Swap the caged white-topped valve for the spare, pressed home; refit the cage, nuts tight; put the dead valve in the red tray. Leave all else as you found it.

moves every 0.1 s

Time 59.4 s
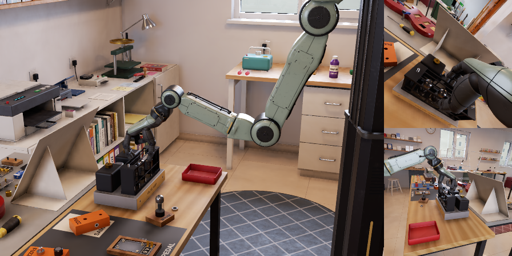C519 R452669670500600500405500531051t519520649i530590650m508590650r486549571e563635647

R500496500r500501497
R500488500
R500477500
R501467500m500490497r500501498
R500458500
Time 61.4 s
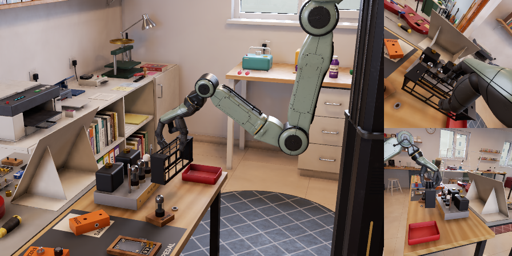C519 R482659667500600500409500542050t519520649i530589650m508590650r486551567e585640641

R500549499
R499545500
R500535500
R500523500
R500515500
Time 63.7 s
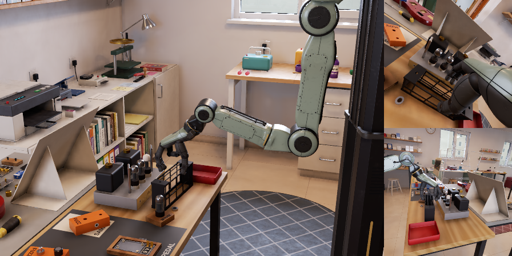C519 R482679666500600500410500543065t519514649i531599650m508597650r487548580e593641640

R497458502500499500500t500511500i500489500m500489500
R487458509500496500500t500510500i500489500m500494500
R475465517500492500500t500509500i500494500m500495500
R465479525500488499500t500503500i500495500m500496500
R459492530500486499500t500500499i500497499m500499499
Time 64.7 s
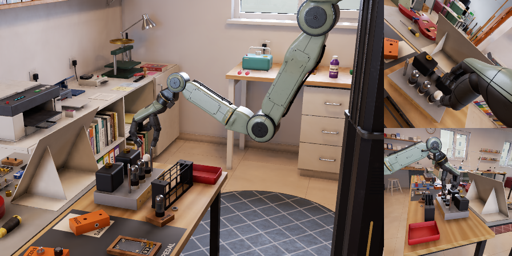C519 R457661683501600499401501514033t519530649i531582650m508582650r487548580e561633653

hold
hold
hold
R500508500
R501517500
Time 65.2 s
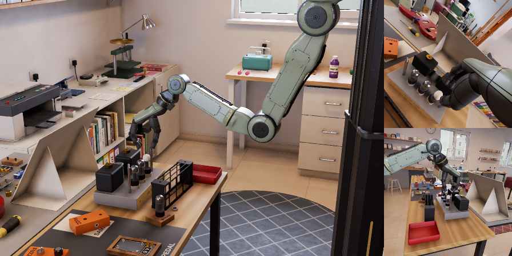C519 R456663684500600500401500514033t519530649i531582650m508582650r487548580e562634653

R502521500
R501520500
R500519500
R500518499
R500516499
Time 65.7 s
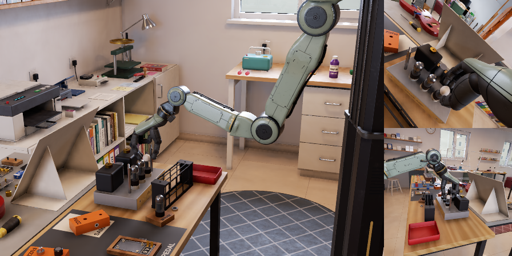C519 R457674684500600499401500514033t519530649i531582650m508582650r487548580e565635652

R500513500
R500507500
hold
R501502501500500500500
Rt500503500i500497500m500499500
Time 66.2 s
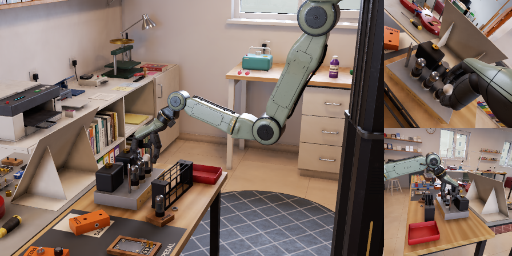C519 R457677683500600500401500514033t519530649i531582650m508581650r487548580e565635652

Rt500506500i500494500m500495500
Rt500506500i500494500
Rt500505500i500494500m500495500
Rt500500499i500498500m500495500
Rt500501499i500497499m500499500
Rt501514496i499492497m500495497r500500498
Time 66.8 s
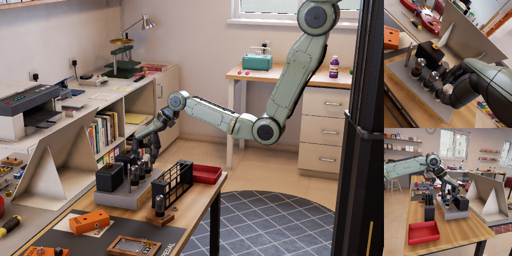C519 R457677683500600500401500514023t519534649i531576651m508576650r487548580e565635652

Rt503527492i498486496m499489495r500500496
Rt504536486i497481493m499485493
Rr500500496
Rr500500497
Rm500485494r500500497
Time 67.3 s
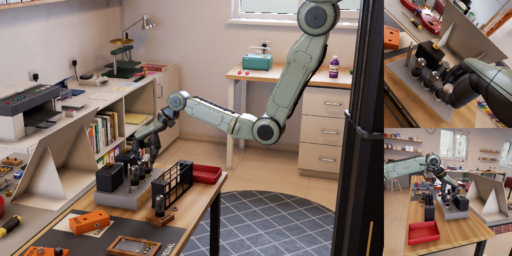C519 R457677683500600500401500514018t519537648i531575650m508575649r487549574e566635652

Rr500501497
R500499501r500501497
R500495500t503527491i497485495m499488495r500501497
R500491500t502525491m499489495r500501497
R499487500t503529489i497483494m499487494r500501497
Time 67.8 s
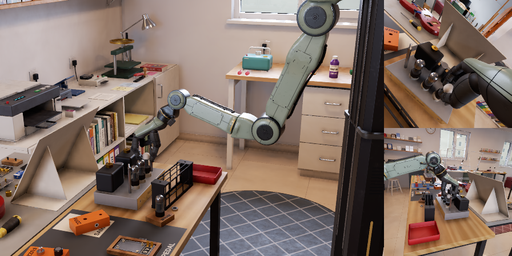C519 R457675684500600500401500514018t519537648i531575650m508575649r486551569e565635652

R501488500t503528490i497484494r500501497
R500489500t503523492i498486495m500490495r500501498
R500490500
R499491500t503524492
R500492500
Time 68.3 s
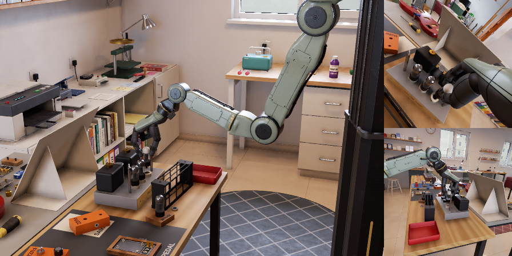C519 R457670684500600500401500514018t519537648i532575650m508575649r486552567e564635652

R500494500
R500498500
hold
hold
R500491500t503522493i497487496m499490496
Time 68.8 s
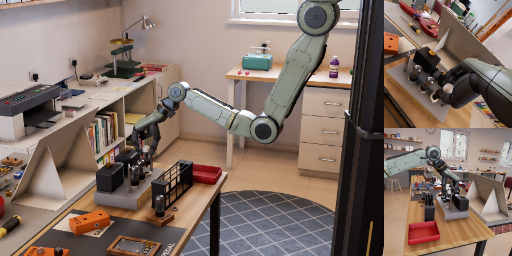C519 R457668684500600500401500514018t519537648i532574650m508575649r486552567e564635652

R500480500t503520494i497488496m499492497
R500468500t503518495i497489497
R501460501t503517496i498490497m500493498
R503456506
R507458514t502518494i498489496
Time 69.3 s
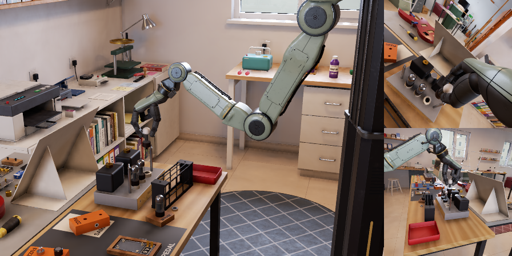C519 R457651685500600500401500514019t520537649i531575650m508575649r486552567e559632655

R515472528t502520494i498488496m500492497
R521489540
R524501545
R523508544t502517495i498489497m500493497
R520520537t502519494i498488496m500492496
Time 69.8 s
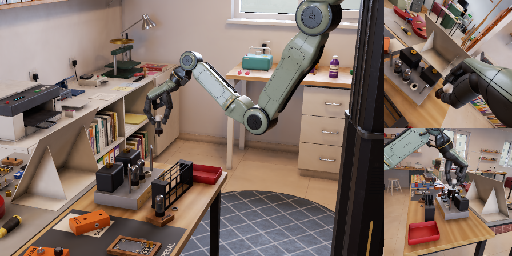C519 R467645705500600500401500514019t520537649i531575650m508575650r486552567e560631664

R515532529
R509542517m500492497
R505549507
R502551502
R500551500
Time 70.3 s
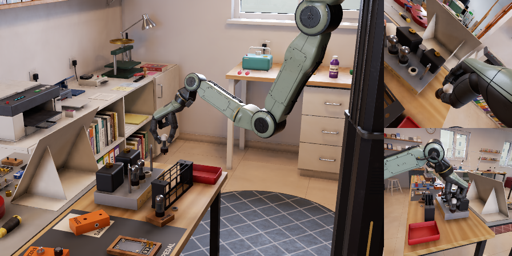C519 R472668714500600499401500514019t520537649i531575650m508575649r486552567e567633663

R499547499
R500543498
R500533499
R500522499
R500514499
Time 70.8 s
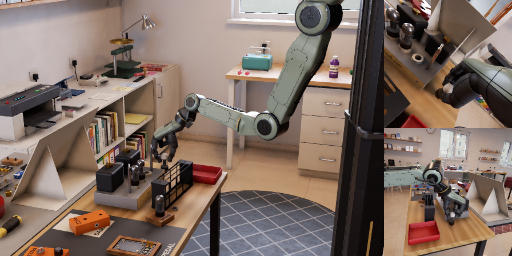C519 R472689714500600500401500514019t520537649i531575650m508575649r486552567e569635661

R500510499t502516495i498490497m499493497
R500505499t502513496i498491497m499495498
Rt502514496
Rt503516496i498490497m500494498
R500502500t503518495i498489497m500493498
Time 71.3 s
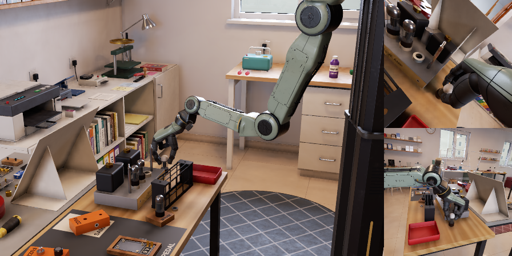C519 R472691714500600500401500514019t520537648i531575650m508575649r486552567e570635661

R500500500t503519494m500492497
hold
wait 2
Rt502516496i498490497m500494498
Rt501507499i499496499m500497499
Rt500499500i500501500m500501500
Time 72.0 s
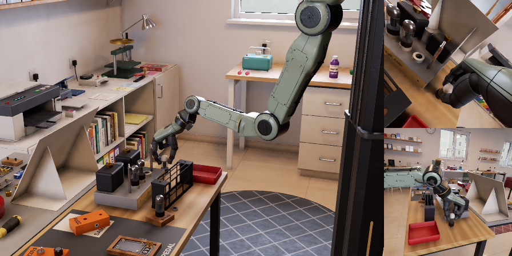C519 R472691714500600500401500514020t520536649i531575650m508575649r486552567e569635661

hold
Ri500501500m500501500
Rt500499500i500501500m500501500
Rt500498500i500502500m500502500
Rt500494500i500507500m500507500r500499502
Rt500491500i499510499m500510500r500499506
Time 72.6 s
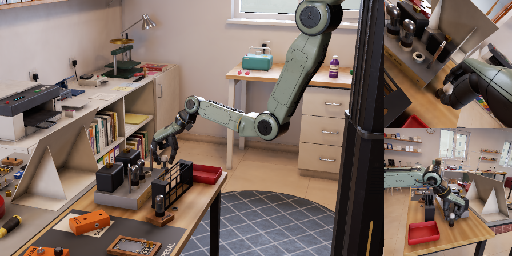C519 R472691714500600500401500514028t520532649i531580651m508579650r486551567e569635661

Rt500491500i499509499m500509500r500499506
Rt500495500r500499507
Ri500502500r500499506
Rr500498505
Rr500499503
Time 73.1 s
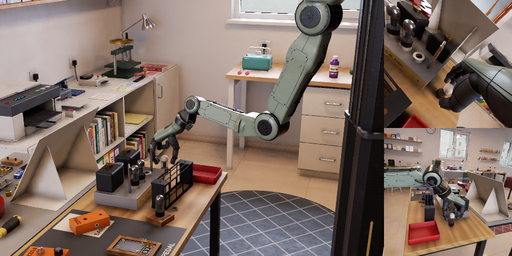C519 R472691714500600500401500514045t519524649i530588650m508588650r487549578e569635661

Rr500499502
hold
hold
R500492500
R500481500
R500467500
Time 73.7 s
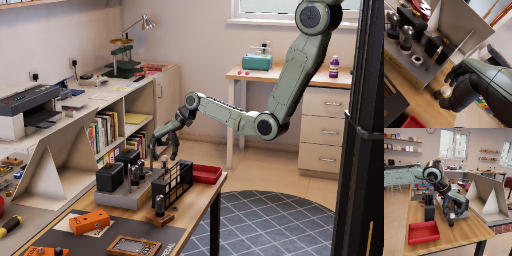C519 R472687714500600500401500514045t519524649i530589650m508588650r487548580e569635661

R500457498
R500451494502500503500
R501451487504500506500
R502460477506500511500
R502472468507500515500
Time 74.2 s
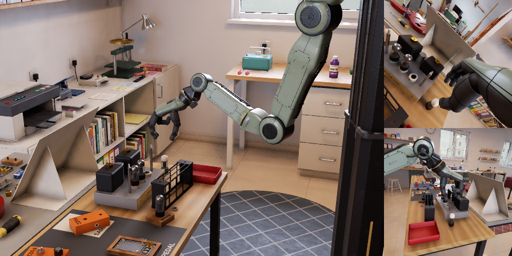C519 R472661707487599507402486514045t519524649i530589650m508588650r487548580e573637657

R502483463507500517500
R503491462507500517500
R503498460506500518500
R502501456504499519500
R502502451502499517500
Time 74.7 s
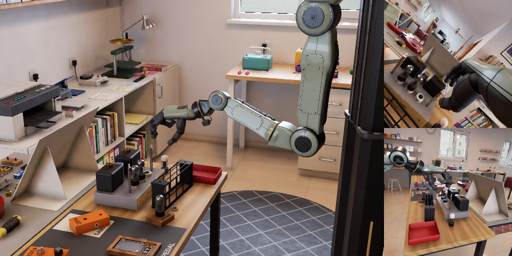C519 R472657685455588517412453511045t519524649i530589650m508588650r487548580e596641639

R502502447499499515500
R501502445496498510500
R500502446494498504500
R498501447492498497500
R496499448491498490500
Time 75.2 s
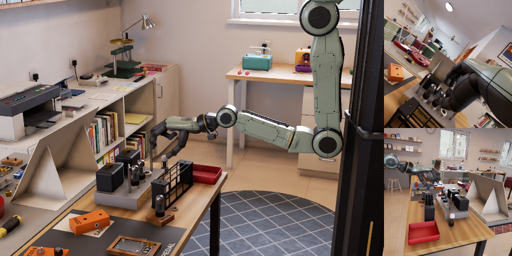C519 R473657655449586508415449514045t519524649i530589650m508588650r487548580e612640635

R496499452492499485500
R496499456493499483500
R495500460495499482500
R495501464496499481500
R496508466498499480500
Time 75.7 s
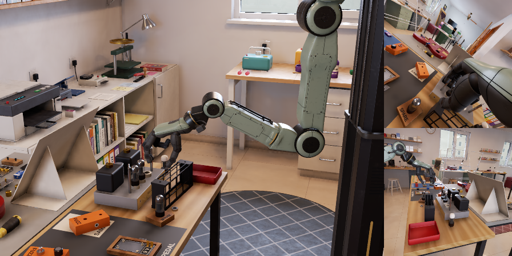C519 R472658632480598499403480517045t519524649i530589650m508588650r487548580e596641639

R496516469499500481500
R497527475500500485500
R498534483500500490500
R499529493500500495500
R500519499
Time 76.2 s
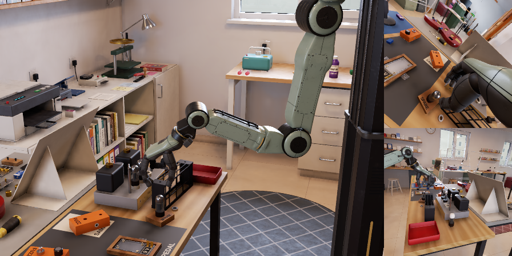C519 R472672623500600500401500517045t519524649i530589650m508588650r487548580e584640636

R501509500
R501503500
hold
hold
R500507499
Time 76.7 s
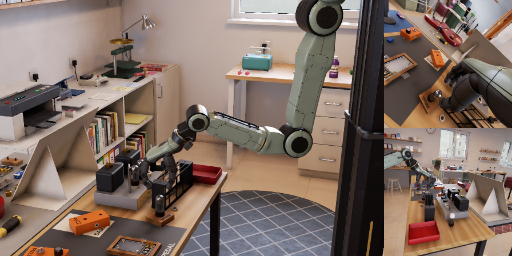C519 R472675623500600500401500517045t519524649i530589650m508588650r487548580e585640636

R500513497
R500515497
R499515497
R500515498
R500514500
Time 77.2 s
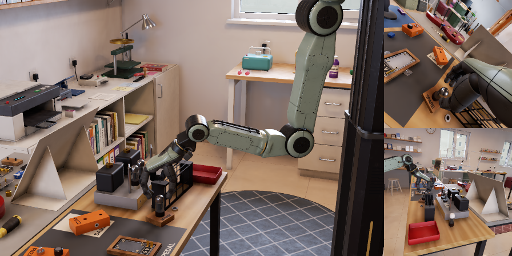C519 R472683621500600500401500517045t519524649i530589650m508588650r487548580e586640637

R500513500
R500511500
R500505500
hold
hold
Rt500503500i500497500m500497500
